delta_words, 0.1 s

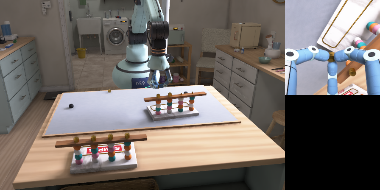R 65 392 1035, 0 100 0, 29 0 -96, 10, tips 0 -15 132, 10 6 132, -11 6 132. Base. Camera 516, 0 38 92, 100 1 0

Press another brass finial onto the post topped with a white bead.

R right 46 up 9 near 22 cw 2 close 10t500511493i486491489m514490488 B500500500
